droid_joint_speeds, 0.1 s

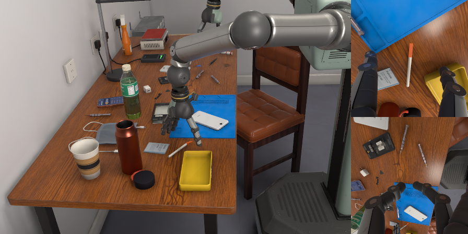R joints 137 56 -123 125 -78 15 -25, 468 -292 215, 17 0 -99, -99 1 -17, 13, tips 0 -17 145, 23 102 129, 0 14 147, -23 102 129. L joints 106 32 -124 89 -65 14 107, 583 230 48, 0 0 -100, -78 63 0, 123, tips 0 70 147, 23 -72 149, 0 -71 148, -23 -77 146. Torso joints 630. Base. Camera 505 1360 770, 8 -87 -49, -100 -4 -8

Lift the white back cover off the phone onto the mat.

[0.00, 0.00, 0.00, 0.00, 0.00, 0.00, 0.00, 0.90, 0.000, 0.000, 0.000, 0.000, 0.000, 0.000, 0.000, 0.000, 0.000, 0.000, 0.000, 0.000, 0.00, 0.00, 0.00, 0.00, 0.00, 0.00, 0.00, 0.00, 0.000, 0.000, 0.000, 0.000, 0.000, 0.000, 0.000, 0.000, 0.000, 0.000, 0.000, 0.000, 0.000, 0.000, 0.000, 0.00]
